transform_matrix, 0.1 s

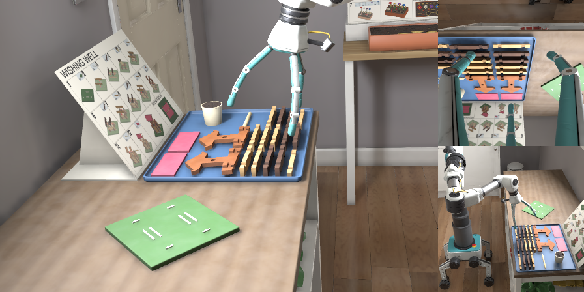R 463 -396 933, 26 -1 -97, 50 86 13, 175, tips 0 -96 200, 83 48 200, -83 48 200. Base. Camera 310 850 1383, 21 -90 -38, -98 -18 -10
matrix: -0.827 0.500 0.255 0.463 0.516 0.856 -0.005 -0.396 -0.221 0.127 -0.967 0.933; gripper: 0.175; thumb: 0.000 -0.096 0.200; index: 0.083 0.048 0.200; middle: -0.083 0.048 0.200
base: 0.000 0.000 0.000

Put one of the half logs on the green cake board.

matrix: -0.823 0.508 0.255 0.463 0.524 0.852 -0.007 -0.395 -0.221 0.128 -0.967 0.890; gripper: 0.167; thumb: 0.000 -0.088 0.200; index: 0.076 0.044 0.200; middle: -0.076 0.044 0.200
